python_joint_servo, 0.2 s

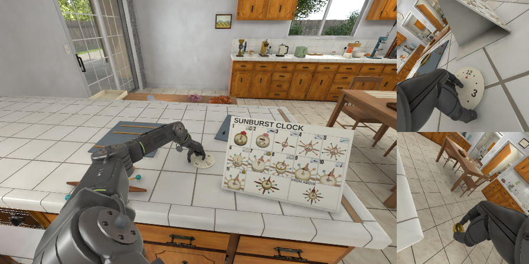R joints 81 19 -80 45 51 -63 51, 742 -201 107, 0 0 -100, 95 -32 0, 8, tips 14 26 104, 13 55 106, 5 38 53, -9 36 47, -18 35 42. L joints 35 67 -36 62 100 -57 -51, 518 528 13, -3 1 -100, -88 47 3, 37, tips 13 -6 105, 12 -74 105, 5 -37 62, -9 -34 55, -18 -33 50. Torso joints 799. Base. Head 48 33. Camera 114 70 570, 56 62 -54, 74 -67 0
right.servo_j([1.413, 0.328, -1.397, 0.777, 0.894, -1.097, 0.885])
right.gripper.move(0.008)
right.move_thumb(0.014, 0.026, 0.104)
right.move_index(0.013, 0.055, 0.106)
right.move_middle(0.005, 0.038, 0.053)
right.move_ring(-0.009, 0.036, 0.047)
right.move_little(-0.018, 0.035, 0.042)
left.servo_j([0.606, 1.169, -0.622, 1.083, 1.741, -1.001, -0.892])
left.gripper.move(0.037)
left.move_thumb(0.013, -0.006, 0.105)
left.move_index(0.012, -0.074, 0.105)
left.move_middle(0.005, -0.037, 0.062)
left.move_ring(-0.009, -0.034, 0.055)
left.move_little(-0.018, -0.033, 0.050)
torso.move(0.799)
base.move(0.000, 0.000, 0.000)
head.move(0.833, 0.571)

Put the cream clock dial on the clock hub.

right.servo_j([1.411, 0.340, -1.395, 0.786, 0.897, -1.095, 0.882])
right.gripper.move(0.000)
right.move_thumb(0.016, 0.041, 0.099)
right.move_index(0.015, 0.040, 0.101)
right.move_ring(-0.009, 0.035, 0.047)
left.servo_j([0.600, 1.177, -0.626, 1.107, 1.733, -0.993, -0.871])
left.gripper.move(0.036)
left.move_thumb(0.013, -0.005, 0.105)
left.move_index(0.013, -0.073, 0.106)
base.move(-0.002, -0.021, 0.030)
head.move(0.831, 0.572)
